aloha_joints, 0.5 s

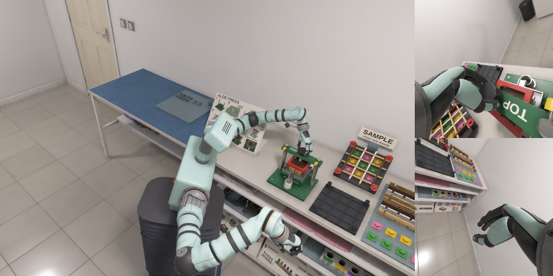R joints -8 107 54 105 131 -97 52, 458 -401 312, 0 0 -100, 100 8 0, 17, tips 13 24 105, 20 54 105, 5 54 105. L joints 83 71 -38 77 136 -100 -1, 603 289 231, 1 -1 -100, -52 85 -1, 42, tips 18 -12 105, 20 -67 105, 4 -67 105. Torso joints 156. Base. Camera 236 -1007 1240, -10 79 -61, 99 15 3
[1.445, 1.242, -0.658, 1.344, 2.380, -1.739, -0.017, 0.53, 0.018, -0.012, 0.105, 0.020, -0.067, 0.105, 0.004, -0.067, 0.105, -0.133, 1.869, 0.940, 1.826, 2.280, -1.687, 0.909, 0.22, 0.013, 0.024, 0.105, 0.020, 0.054, 0.105, 0.005, 0.054, 0.105, 0.156, 0.000, 0.000, 0.000]

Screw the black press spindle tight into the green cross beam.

[1.449, 1.235, -0.660, 1.333, 2.386, -1.751, -0.028, 0.59, 0.019, -0.009, 0.105, 0.020, -0.071, 0.105, 0.004, -0.069, 0.105, -0.134, 1.871, 0.938, 1.825, 2.280, -1.685, 0.907, 0.22, 0.013, 0.024, 0.105, 0.020, 0.054, 0.105, 0.005, 0.054, 0.105, 0.156, 0.000, 0.000, 0.000]
